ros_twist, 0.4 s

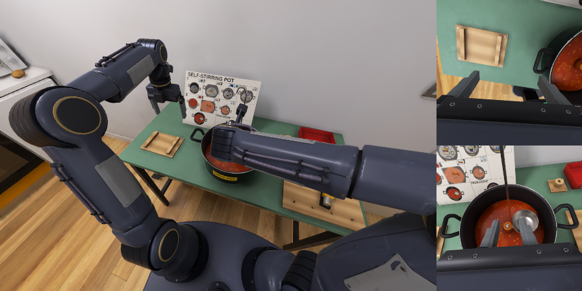R 423 37 216, 74 -6 -67, -9 -100 -2, 36. L 484 326 231, 0 0 -100, 0 -100 0, 110. Base. Camera 47 19 610, 63 15 -77, 23 -97 0

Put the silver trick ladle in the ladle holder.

right_twist: {linear: {x: 0.102, y: -0.010, z: -0.080}, angular: {x: 0.00, y: 0.00, z: 0.00}}
right_gripper: {position: 0.036}
left_twist: {linear: {x: 0.000, y: -0.001, z: 0.000}, angular: {x: 0.00, y: 0.00, z: 0.00}}
left_gripper: {position: 0.110}
cmd_vel: {linear: {x: 0.000, y: 0.000}, angular: {z: 0.000}}
